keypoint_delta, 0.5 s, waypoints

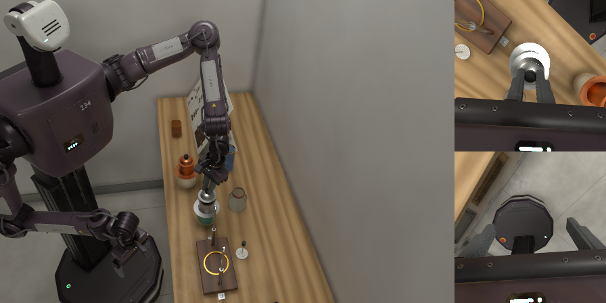R -240 1110 554, 0 100 0, -55 0 -84, 110. L -6 1020 790, -15 98 -15, -71 0 71, 17. Base. Camera 1211, 5 72 69, 100 -6 0

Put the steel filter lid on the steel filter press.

R500500500500500500500500500 L500518500489501511513501486 B500500500
